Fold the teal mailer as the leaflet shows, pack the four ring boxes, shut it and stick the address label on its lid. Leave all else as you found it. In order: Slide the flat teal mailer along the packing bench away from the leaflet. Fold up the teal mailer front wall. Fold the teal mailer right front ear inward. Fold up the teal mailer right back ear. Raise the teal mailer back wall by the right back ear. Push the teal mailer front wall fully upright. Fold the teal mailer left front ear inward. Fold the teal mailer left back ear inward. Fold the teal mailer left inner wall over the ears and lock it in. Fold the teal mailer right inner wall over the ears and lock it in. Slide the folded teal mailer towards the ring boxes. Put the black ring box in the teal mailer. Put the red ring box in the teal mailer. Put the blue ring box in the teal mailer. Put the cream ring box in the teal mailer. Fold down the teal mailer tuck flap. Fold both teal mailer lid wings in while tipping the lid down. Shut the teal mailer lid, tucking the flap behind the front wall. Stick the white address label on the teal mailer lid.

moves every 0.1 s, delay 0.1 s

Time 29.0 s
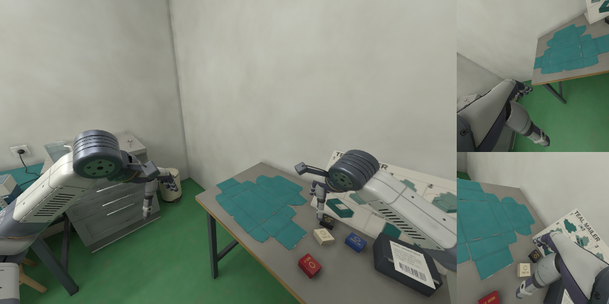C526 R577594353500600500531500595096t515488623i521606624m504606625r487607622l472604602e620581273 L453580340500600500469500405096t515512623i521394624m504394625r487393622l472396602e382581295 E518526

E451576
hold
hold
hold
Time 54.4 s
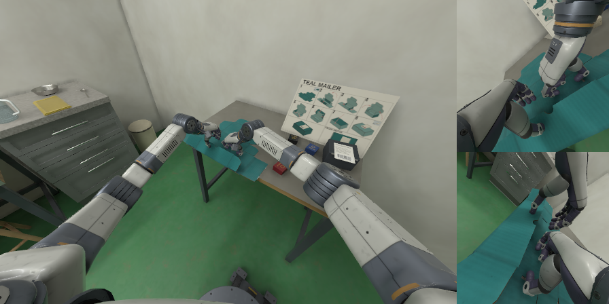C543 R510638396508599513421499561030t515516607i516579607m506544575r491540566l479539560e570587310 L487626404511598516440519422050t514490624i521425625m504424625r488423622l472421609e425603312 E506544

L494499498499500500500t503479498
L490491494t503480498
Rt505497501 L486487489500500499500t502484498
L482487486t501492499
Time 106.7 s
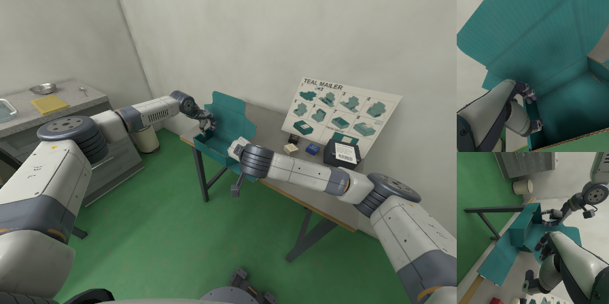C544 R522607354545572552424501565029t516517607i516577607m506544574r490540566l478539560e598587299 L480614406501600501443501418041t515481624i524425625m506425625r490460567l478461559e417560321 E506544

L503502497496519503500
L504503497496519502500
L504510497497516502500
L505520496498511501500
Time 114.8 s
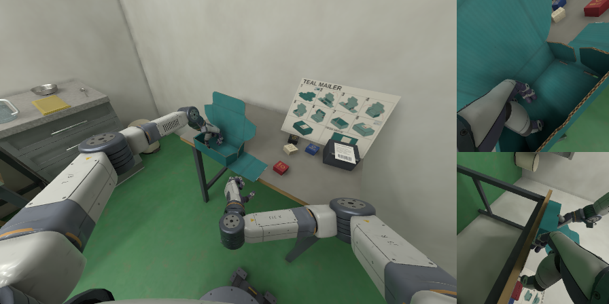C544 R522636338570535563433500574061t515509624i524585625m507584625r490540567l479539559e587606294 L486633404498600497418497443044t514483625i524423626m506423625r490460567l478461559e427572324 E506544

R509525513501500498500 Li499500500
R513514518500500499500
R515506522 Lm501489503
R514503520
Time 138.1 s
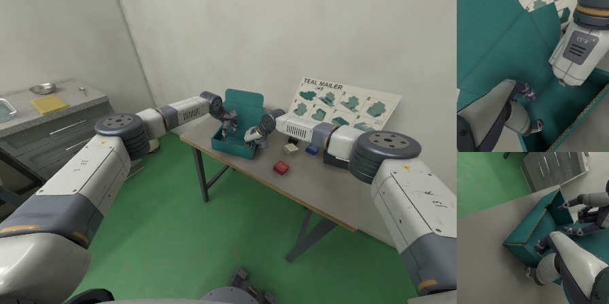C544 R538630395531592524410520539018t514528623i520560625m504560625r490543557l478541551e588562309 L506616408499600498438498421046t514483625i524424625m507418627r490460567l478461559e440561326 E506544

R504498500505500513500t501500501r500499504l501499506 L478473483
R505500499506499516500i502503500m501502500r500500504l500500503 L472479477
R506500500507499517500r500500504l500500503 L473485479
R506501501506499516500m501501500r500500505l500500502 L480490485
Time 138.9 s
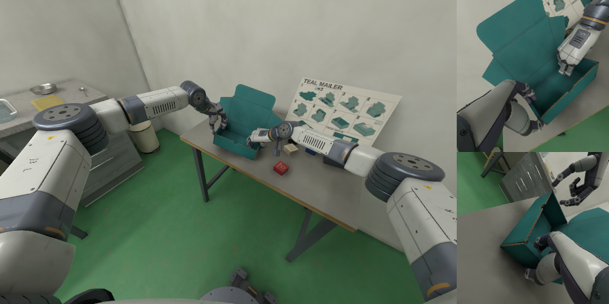C544 R540632396503593536408488538027t515525625i523567625m506567625r490541567l478540559e601572302 L493605398500600500439500421044t514483625i524424625m506423625r490460567l478461559e419552322 E506544

R501515500i501501501
R502514500499500500500t501503500i501503501r500498500
Rt501507499i501502501m500497499r500499498l500500499
Rt501513497i500499500m500495498r500500497l500500497
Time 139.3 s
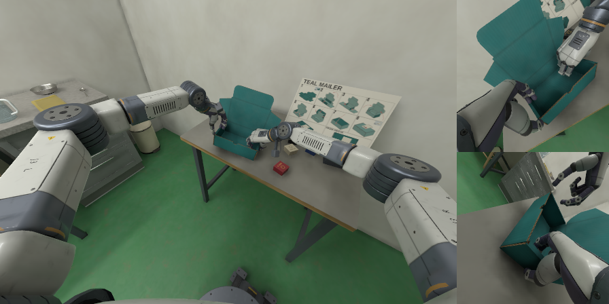C544 R539632396503593537408488538027t515524624i523565624m506567625r490542567l479539560e600573303 L493605398500600500439500421044t514483625i524424625m506423625r490460567l478461559e420553322 E506544

Rt501514497m500495498l501500497
Rm500497499r500500497l501501497
R503513499499500500500t502512497r500500497l501501497
Rt502511498i500500501m500501501 L501500501
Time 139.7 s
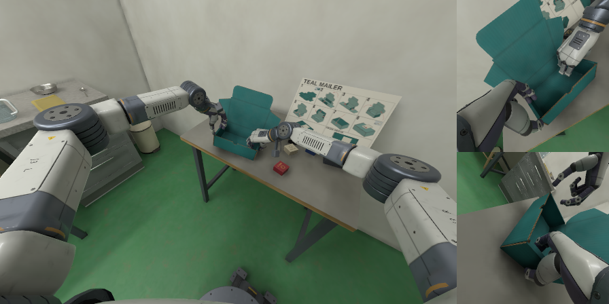C544 R539632396502593536408488538023t514525624i523565624m506562623r490544566l479540556e600573303 L493605398500600500439499421044t514483625i524424625m506423625r490460567l478461559e420553322 E506544

Rt502510498r500500497l500500498
Rt501509499r500500497l500500498
Rt501508498i501501500m500501500l500500498
Rt501507499i501502501m500502500r500500497l500501498
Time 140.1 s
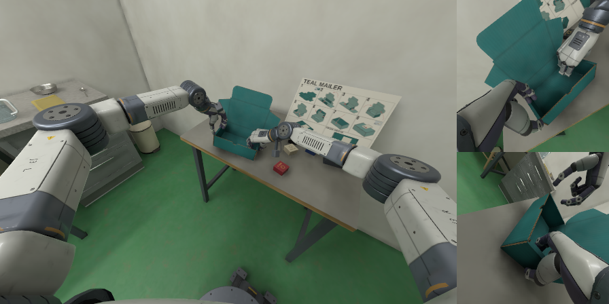C544 R539632396502593536408487538024t514525624i522565624m506563624r489545563l479540554e600574303 L493604398500600500439500421044t514483625i524424625m506423625r490460567l478461559e420552322 E506544

Rt501504500i501503501r500499498
R502510500t501505499i501502501r500498499l500500501
R501506500t502507499i501501501e499498502
R500502501i501502501r500498499l500500501
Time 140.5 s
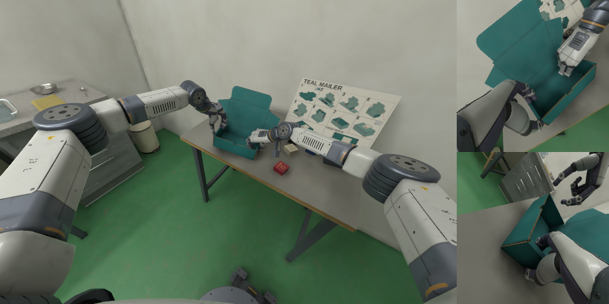C544 R539632396502593536408488538025t514525624i522565624m506565624r489545563l478541553e600574303 L493604398500600500439499421044t514483625i524424625m506423625r490460567l478461559e420552322 E506544

R499499501
R498497501499500499500t501507499
R497494501497500497500t501506499
R496493500495500494500t500504499i500502501r500498499l501499500
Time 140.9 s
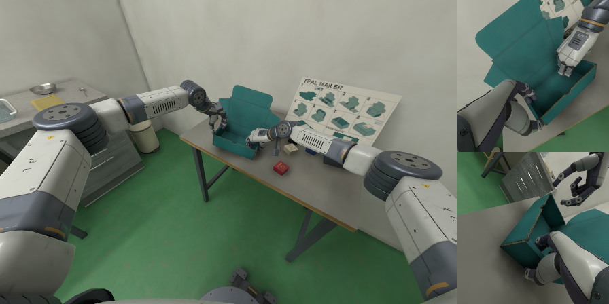C544 R539632396504594535408489538025t516525625i523566625m506565624r489544563l478541554e599572303 L493604398499600499439499421044t514483625i524424625m506423625r490460567l478461559e419552321 E506544

R496492499492500492500l501499501
R497494498491500490500t499503499m500501500
R498494498490500489500t499502500i501502500m500502501r501498499l500500502
R498494498490500488500r501498500l500500502
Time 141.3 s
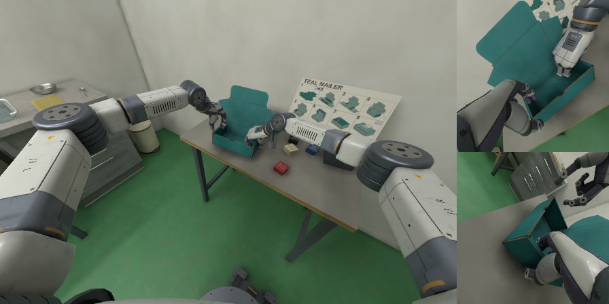C544 R538629395514596525408504539026t516526624i523567625m506565624r489543562l479540554e594567306 L493604398500600499439499421044t514483625i524424625m506423625r490460567l478461559e419552322 E506544

R498494498490500488500t499503500i501501500m500500501
R498495498492501491500t499504499
Ri500498500m500498500r500500499
Rt500499500i500499500m500501500r500500502l500500502
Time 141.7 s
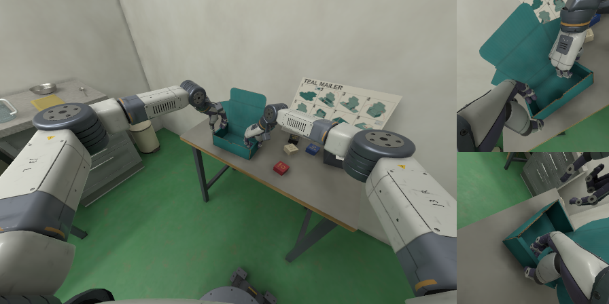C544 R538627394527595513410521538024t515528624i524568625m506566625r490541563l478540556e585562310 L493604398500600499439499421044t514483625i524424625m506423625r490460567l478461559e419552322 E506544

hold
hold
Rr500500502l500500501 L500500500
Rl500500501
R501501501503500503500r500499501
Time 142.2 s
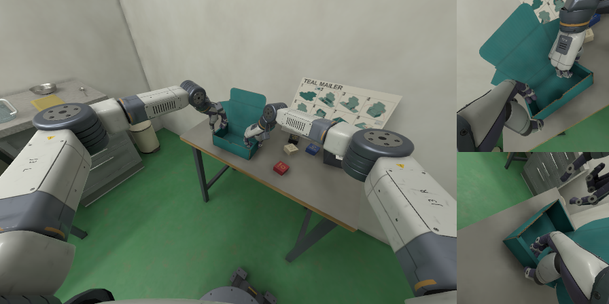C544 R538627394527595513410521538025t515527624i524567625m506567625r490541565l478540558e584562310 L493605398500600499439499421044t514483625i524424625m506423625r490460567l478461559e419552322 E506544

R502503502506500507500 L500501499
R502501501503500504500l501499501
R500498499497500497500
R498496499495500494500
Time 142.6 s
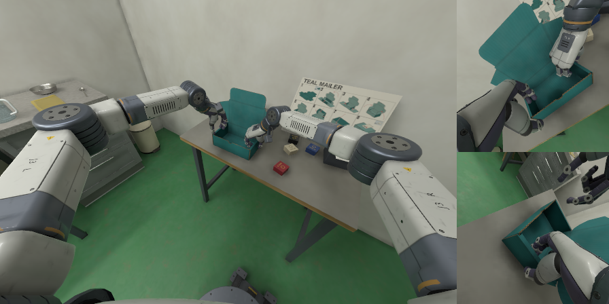C544 R538628394523596517409515538025t515527624i524567625m506567625r490540566l479539559e588564309 L493605398499600499439499421044t514483625i524424625m506423625r490460567l478461559e419552322 E506544

hold
hold
R501500500
hold
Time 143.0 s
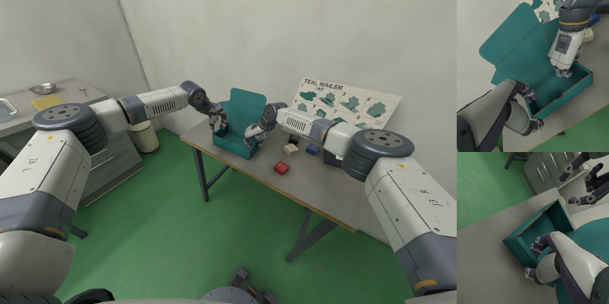C544 R538627394527595513410521538025t515527624i524567625m506567625r490540566l479539560e585562310 L493605398500600499439499421044t514483625i524424625m506423625r490460567l478461559e419552321 E506544

hold
hold
R499499499 L500500499
R500498498 L499499498
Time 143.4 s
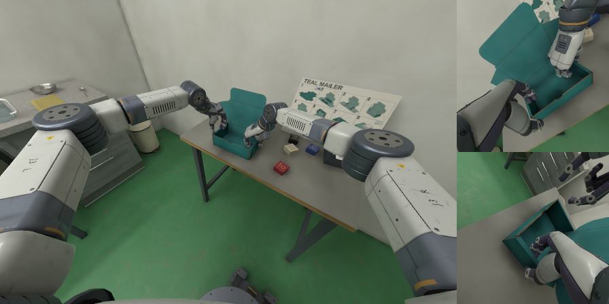C544 R538627394527595513410521538025t515527624i524567625m506567625r490540566l479539560e585562310 L493605398500600499439499421044t514483625i524424625m506423625r490460567l478461559e419552321 E506544

R500498498
hold
R499499499
hold
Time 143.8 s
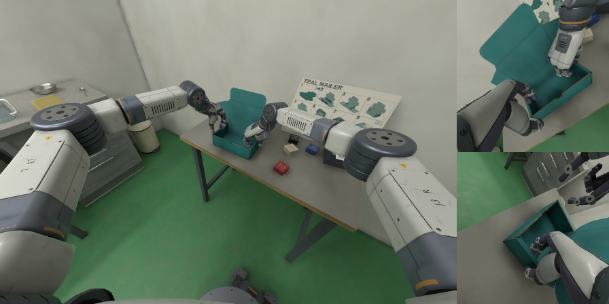C544 R538626393527595513410521538025t515527624i524567625m506567625r490540566l479539560e585562310 L493605397500600499439499421044t514483625i524424625m506423625r490460567l478461559e418552321 E506544

R500500500
Rt500501500m500499500
R499501498499503500500t500506499i500498500m500497499r500500499l500500499
R498501497498505501500t500505500i500496500m500495500r499500500l500501500
R498501496497506501500i500496500l500500501
R498501497497506501500t500498500i500496500m500496500r500500501l500500501
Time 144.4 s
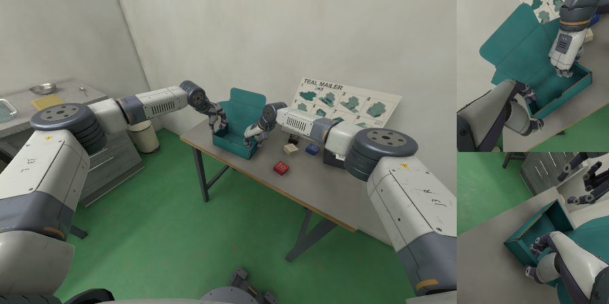C544 R537626392527596510411521541019t515531624i524565625m506564625r490540565l479539559e585561310 L493605397500600499439499421044t514483625i524424625m506423625r490460567l478461559e418552321 E506544

R497502497498506501500i500496500m500497500
R498502497498506501500t500503500i500499500m500499500l500500499
R499502496498506501500t500500501m500499500
R499501496498506501500t500504500i500496500m500495500
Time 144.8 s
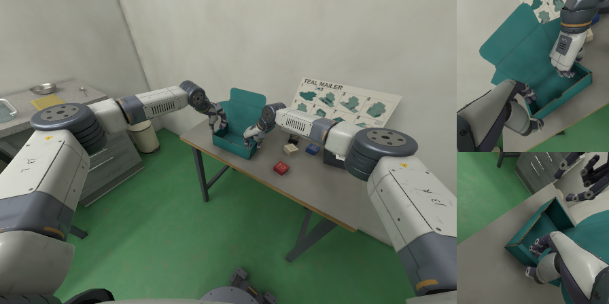C544 R537627391526596505415521548015t515531624i524561625m506560625r490540566l478539560e585561310 L493605397500600499439499421044t514483625i524424625m506423625r490460567l478461559e418552321 E506544

R498501496498506501500t500505500l501500500
R498501497498506501500t500506500i500495500m500495500
Rt500505500i500495500
R500501499499501501500t500503499i500499500m500499500
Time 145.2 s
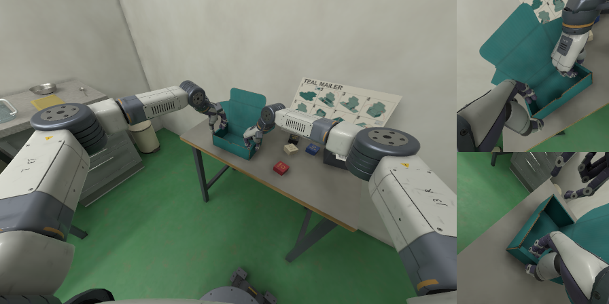C544 R536627390525597501418521554009t515534625i524558625m506556626r490540566l479539559e586561310 L493605397500600499439499421044t514483625i524424625m506423625r490460567l478461559e418552321 E506544

R502501498500498501500t501509497i499497499m500496498r500500498l500500499
R505501497500496500500t502515495i498495498m499494497r500500497l500500497
R509500495500494500500t502516494i498493497m499492496
R512500495500492500500r500500497e510499497
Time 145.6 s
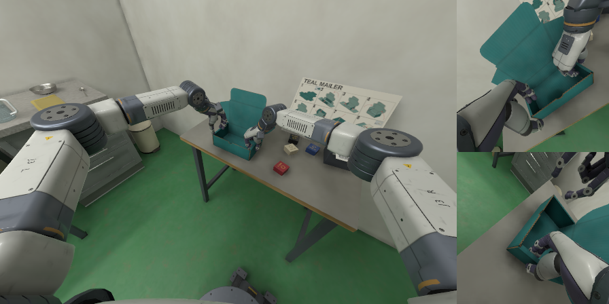C544 R537628389525597501417521551006t515536624i523557626m506556625r490540564l479539557e587561309 L493605397500600499439499421044t514483625i524424625m506423625r490460567l478461559e418552321 E506544

R514500495500492500500t502516495i499491497m500491496r500500497l501501498
R512500495500492500500l501501498
R510500496499494500500t501515495m500492497r500500497l501501498
R507502497499495500500r500500497l500500498
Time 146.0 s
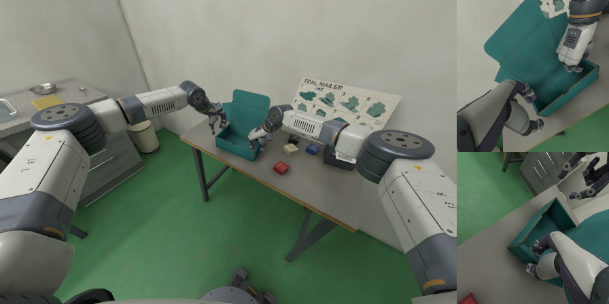C544 R542628387524597504412520542005t516536624i524557626m507555625r490540561l479540555e591561308 L493605397500600499439499421044t514483625i524424625m506423625r490460567l478461559e418552321 E506544

R504507498
R502512499t500516494r500501497l500500498
R501516499
R502520499
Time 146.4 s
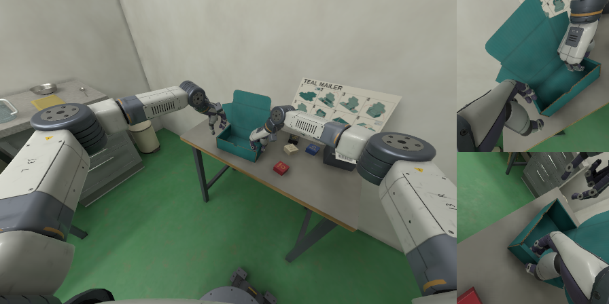C544 R543628387524597505410520539005t516535625i524556625m507554625r491540558l479540553e592562308 L493604397500600500439499421044t514483625i524424625m506423625r490460567l478461559e419552322 E506544

R503522499i498494497m499495498r499501499l500501499
R503520500
R503518499499500499500t502518494m499495498r499502500
hold
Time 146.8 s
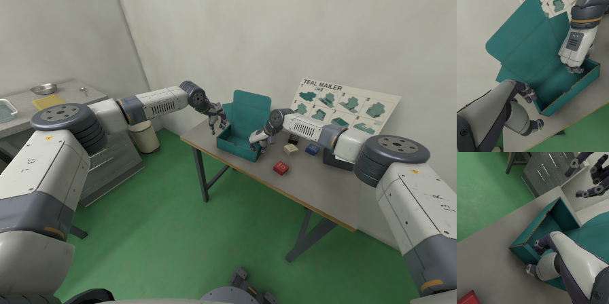C544 R542631387524597505410520539005t515534625i523555624m506552624r490542555l478541551e592564308 L493604397500600500439500421044t514483625i524424625m506423625r490460567l478461559e419552322 E506544

hold
hold
L510504507499502500500
L521508514499505501500
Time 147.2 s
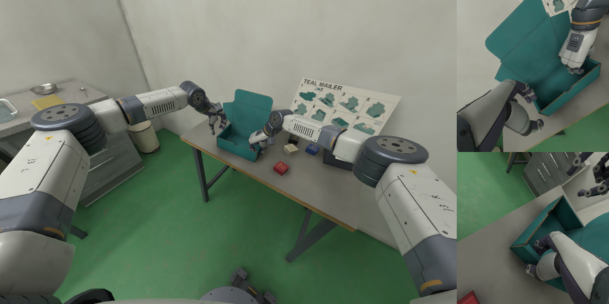C544 R542632387524597505410520539005t515534625i523554624m506552624r489544555l478541551e592565308 L493604397500600500439499421044t514483625i524424625m506423625r490460567l478461559e419552322 E506544

L535512521498508501500
L540515524498509501500
L538520523498508501500
L530525518499506501500
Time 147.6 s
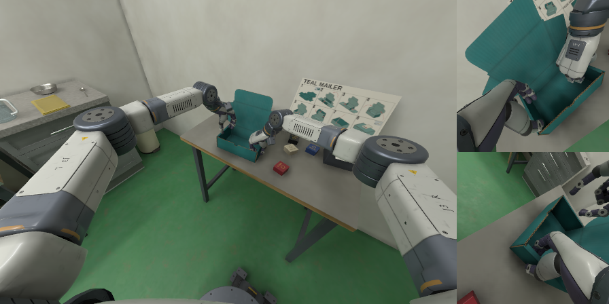C544 R542632387524597505410520539005t515534625i523554624m506552624r489544555l478541551e591565308 L505609404499600497431497428044t514483625i524424625m506423625r490460567l478461559e433556326 E506544

L518532510
L508537504500501500500
L503541501
L502540501e507518498
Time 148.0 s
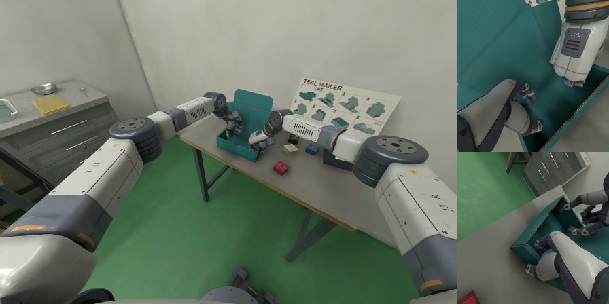C544 R542632387524597505410520539005t515534625i523554624m506552624r489544555l478541551e591565308 L512621407498600496428496431044t514483625i524424625m506423625r490460567l478461559e448564327 E506544

L503535501e508516498
L501528501e505512498
L501522501
R503512499 L500518501
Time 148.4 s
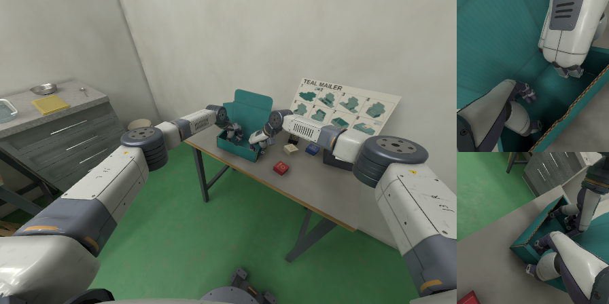C544 R542632387524597505410521539005t515533625i523554624m506552624r489544555l478541551e591565308 L512633407498600496428496431044t514483625i524424625m506424625r490460567l478461559e451570326 E506544

R504515499 L499515501
R504519499
R504522499 Li500498501m501498501
R504524499 Lm501498502
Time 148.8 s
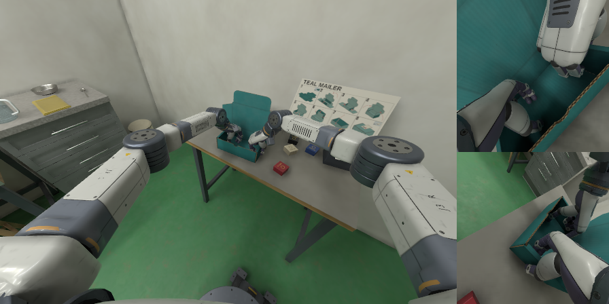C544 R542633388525597505410521539005t515533625i522554624m506551623r489544555l478541551e591565309 L513634408499600498428498431042t514483625i524425625m506425624r490460567l478461559e452572327 E506544

R505521500 Lt501500499i500497501
Li500497501
hold
Li500496501m500497502
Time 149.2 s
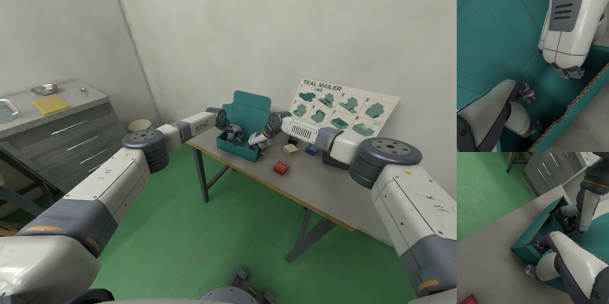C543 R542634388524597505410520539004t515532625i522552623m506550623r489544556l478541551e591566310 L513634408500600498428499430042t515482624i524425625m506425625r490460567l478461559e451572327 E506544

hold
R505517500499501500500t501510497i500499500m500499499l500501500
R504513500499503500500t500501500i500499500m500499500l500500501 Lm501497502
R504508499498505500500t500498500i500502500m500502500l500499500 Li500495501m501496502
R503503499498506500500t500496500i500505501m500505501l500499500
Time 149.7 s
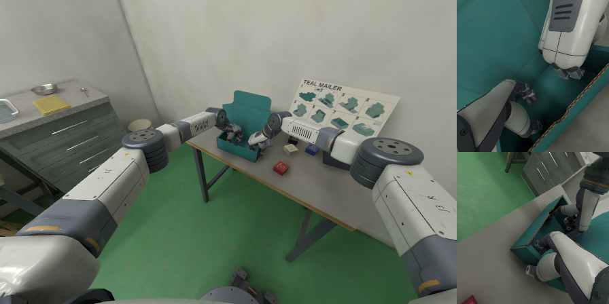C544 R542634388524597505411520541006t515530625i522552622m506551623r489544556l478542552e591566309 L513633408500600498428499431042t515483624i524426625m506426625r490460567l478461559e451572327 E506544

R502498499499507500500t500493499i501513502m500514501r500499502l501500501e505491500 Lt500500501i500493502
R502493500500507500500t500495499i501517502m500516501r501497506l501499504 Lm500494503
R502485501501506502500i501517502m500512501r501497505l501499503 Li499492501m500493502
R504476503500504504500i501506501r501496507l501497504 Li499491501m500493502
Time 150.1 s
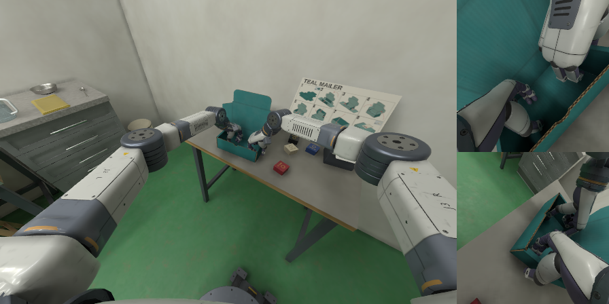C544 R542631386525597501415522547026t515525624i523566624m506565624r490543561l478540554e591563309 L513633408500600498428499431041t515483625i524427626m506426625r490460567l478461559e450571326 E506544

R505470505500503506500t500499500i501501501m501503501r501497506l501498503 Li499491501m500493502
R504466507499502507500r500499504 Li500490501m500493502
R507469506499501509500t500498500i500501500m500503500r500500501e511489496 L499515500m501492502
R513474503500500513500m500502500l500500501
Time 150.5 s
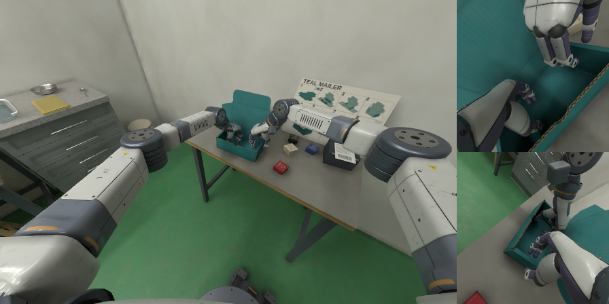C544 R542619387518598500415515550031t515524624i524570625m507569625r490540567l479538557e595559308 L513633408500600498428499431042t515483625i523426626m506425625r490460567l478461559e450571327 E506544

R519485500500501514500t500498500i500502500m500502500 Li500489501m501492502
R520497498500501512500 Li500489500
R514505499500500507500l500501501 Lm501492502
R507507501
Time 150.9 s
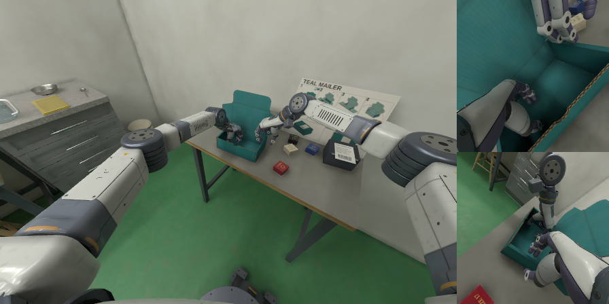C544 R548613386502600501414501551035t515522624i524572625m506571625r490540567l479538558e603559304 L513633408500600498428499431043t515483625i524425625m506425625r490460567l478461559e450572327 E506544

Li500489501m500491503
Rl500500501
Li500491501
Lm500490502
Li500493500
R501503504 Li500494500
R502505505
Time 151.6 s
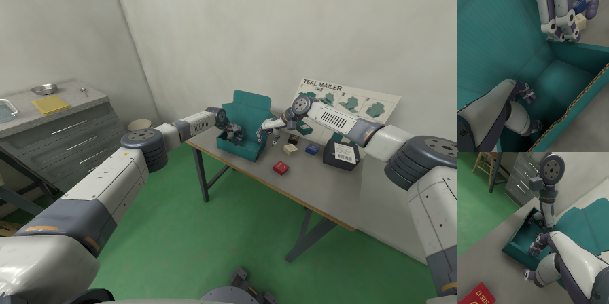C544 R549614386501600502414500551035t515522624i524572625m506572625r490540567l478539560e605560303 L513633408500600498428499431045t515483625i523421626m506424625r490460567l478461559e450572327 E506544

R502506506 Li500495501
Lm501490503
Li500496501
hold
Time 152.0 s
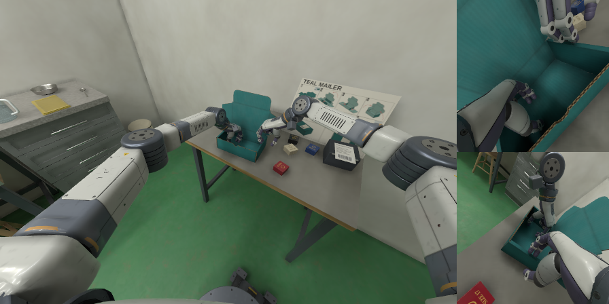C544 R550614387501600502414500551035t515522624i524572625m506572625r490540567l478539560e604561303 L513633408500600498428499431045t515483625i524422625m506424625r490460567l478461559e450572327 E506544

Li500496501
Li500497501
R500506504
R499510504
R499514503 Li500497500
R500515502 Li500497500
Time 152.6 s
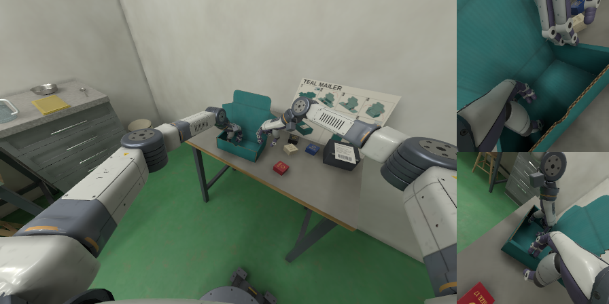C544 R549616387501600502414500551035t515522624i524571625m506571625r490540567l478539560e604562303 L513633408500600499428499430045t515483625i524423626m507424625r490460567l478461559e450572327 E506544

R502518502 Li500498500m500491502
R503522502m500502501
R503524501i500502501m500503502 Li500499500
Ri500503501 Li500501500
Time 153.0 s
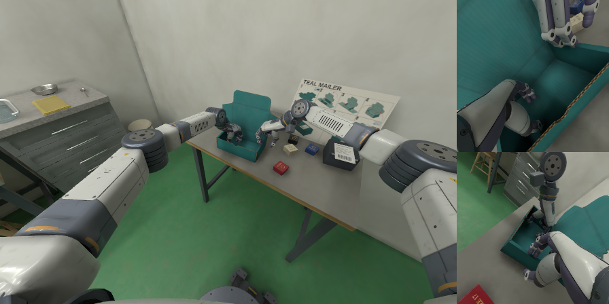C543 R549617388499600503414497551033t515522624i524569624m506569623r490540567l478539560e604563304 L513633408500600499428499430046t515483625i524421626m506422625r490460567l478461559e451572327 E506544

Ri500504501m500505503 Lm500493502
Li500502500
Ri500505502m500506504 Lm500494502
R504521502m500506504 L499512501i500503500m500494503
R503515502i501506502m501507504 L498503499
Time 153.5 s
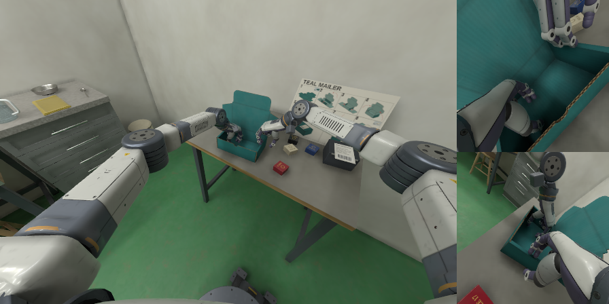C543 R549617388498600504414496551033t515522624i523570625m506569623r490540567l478539560e605564303 L513633409500600499428499430046t515483625i523421625m506422625r490460567l478461559e451572327 E506544

R503510502m501507504 L497492497i501504500m500495503
R502509502i501506501m501507504 L496485495i500501500m501497502
Rm500508504 L494480492499499501500m501501500
Ri500501500 L493483488499497501500m500506498e474482499
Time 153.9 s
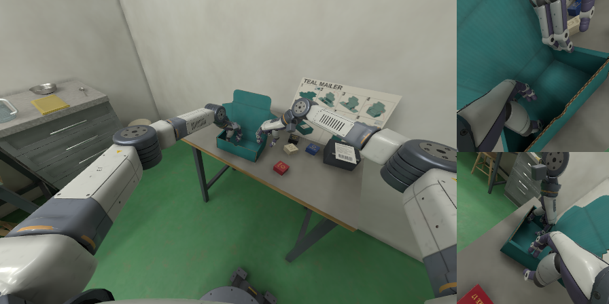C544 R549616387499600503414498550036t515522624i524575626m507569624r490540567l478539560e604563302 L511629405498600497428497430047t515483625i524424626m506417628r490460567l478461559e446569326 E506544

Ri499497499m499509504 L492490485499495500500
Rm499510504 L493497485499492500500m500504498
R502508501i500497499 L494498487500490500500m500502499
R503502501498498499500e497495502 L499491496500493500500
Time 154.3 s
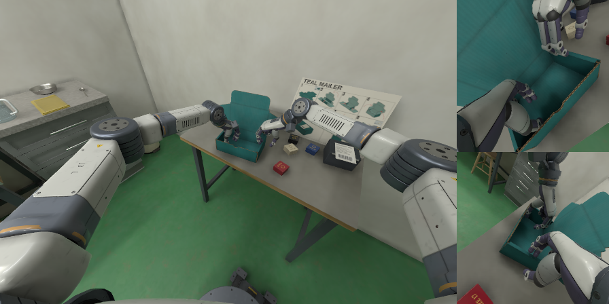C544 R549616387500600503414498550035t515522624i524573625m506571625r490540567l478539560e604563302 L508625399498600497434496425041t515480625i524424626m506423626r490460567l478461559e436563326 E506544

R505495500498495499500t500499500m500510504e496494503 L503480505t500504500
R505485501499492498500 L504468507
R502476499502491498500t500494500i500506500m500503498 L499463502500499500500
R497477495507494497500m500498497 L486466493502498499500t500500499
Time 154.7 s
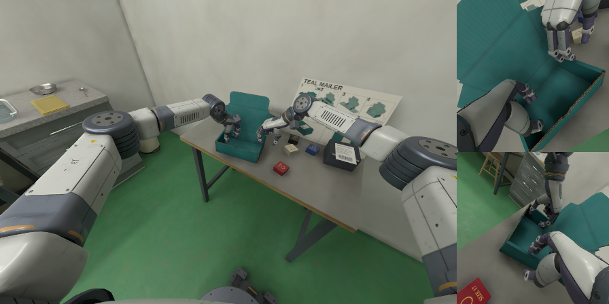C544 R550613386501600501410500544041t515521624i524572625m506581629r490540567l478539560e603561302 L509617399498600496437496422044t515483625i524424626m506424626r490460567l478461559e435559325 E506544

R493483490511497495500t500494500i500507500m500499497 L473472488505496497500t500499500
R491489488513499493500t500492500i500508500m500504498 L459482484507493495500e444487483
R490492488514499494500m500505499e518486488 L452488482509491494500e437489476
R493495492509500496500 L447492479510491493500
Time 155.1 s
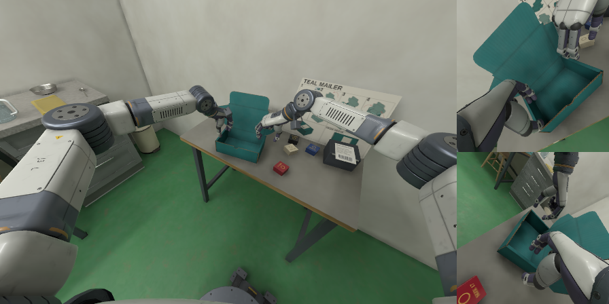C544 R548606383508598516408501540054t515513624i524582625m506582625r490540567l478539560e608557299 L498606395503600504443504418043t515483624i524424626m506424626r490460567l478461559e422553323 E506544

R497498497504500499500 L448492479510492493500
L447492479509491494500
L448492480509491494500
L448492480510491494500
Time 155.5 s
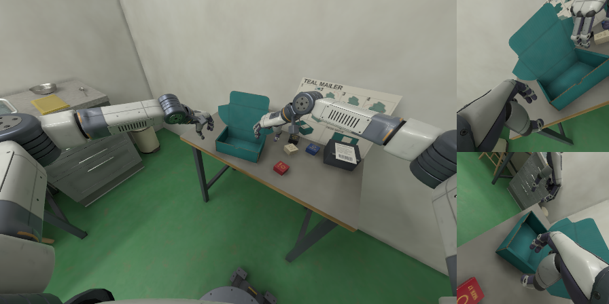C544 R547605382510597522408500540059t515510624i524584625m506584625r490540567l478539560e611554297 L478603388510598518454520413043t515482625i524424626m506424626r490460567l478461559e398552310 E506544

R500500499 L448493479510491494500e455508454
L448492479510491494500e460506452
L447493479509491494500
L447493480510491493500
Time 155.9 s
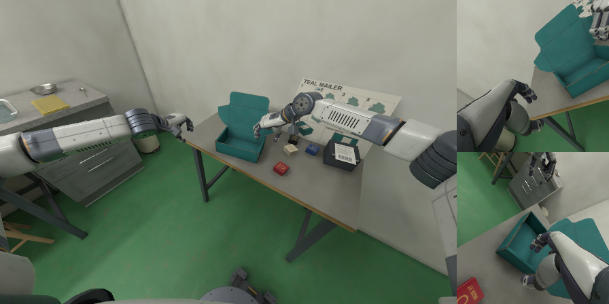C544 R547606382509597522408500540059t515510624i524584625m506584625r490540567l478539560e611554297 L458600381515593533467536413043t515482625i524424626m506424626r490460567l478461559e381555293 E506544

L448492481510491493500
L448492480510491494500
L450492480509491494500
L459494483507493495500
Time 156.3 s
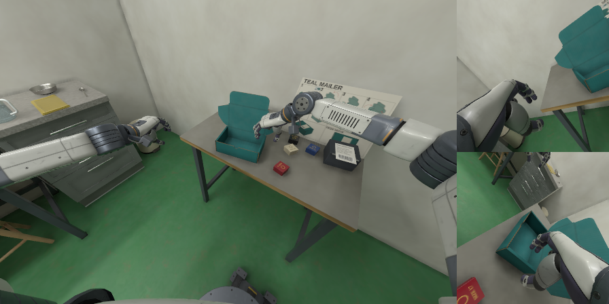C544 R547606382509597522408500540059t515510624i524584625m506584625r490540567l478539560e611554297 L437596374518586547482550415043t515482625i524424626m506424626r490460567l478461559e369558272 E506544

L471496489505495496500
L484499495503497498500
hold
hold
